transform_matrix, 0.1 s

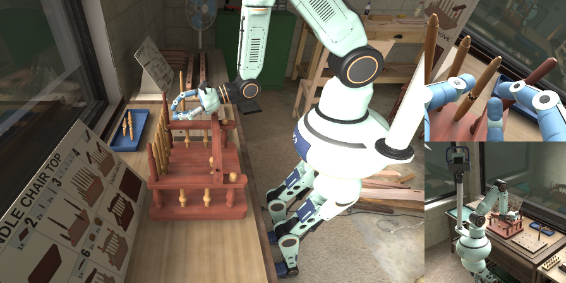R 531 4 224, 94 13 -31, 13 -99 0, 22, tips 0 -34 146, 10 6 147, -11 6 147. Base. Camera 439 707 633, -3 -79 -61, -100 3 1
matrix: 0.306 0.133 0.943 0.531 0.039 -0.991 0.127 0.004 0.951 -0.002 -0.309 0.224; gripper: 0.022; thumb: 0.000 -0.034 0.146; index: 0.010 0.006 0.147; middle: -0.011 0.006 0.147
base: 0.000 0.000 0.000

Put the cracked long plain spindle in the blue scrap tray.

matrix: 0.306 0.133 0.943 0.542 0.039 -0.991 0.127 0.005 0.951 -0.002 -0.309 0.221; index: 0.011 0.006 0.147; middle: -0.010 0.006 0.147
